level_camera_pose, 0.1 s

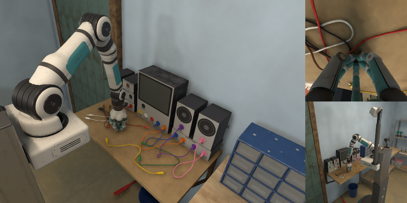R -157 837 951, 0 100 0, 25 0 -97, 14, tips 0 -15 147, 14 -5 146, 9 12 147, -9 12 147, -14 -5 147. Base. Camera 853, 4 55 83, 100 -7 0
R461709488500600500525500403014t500500500i500500500m500500500r500500500l500500500 B500500500

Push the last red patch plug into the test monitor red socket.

R462708487500600500525500403018t500496500i503499500m501502500r498502500l498500500
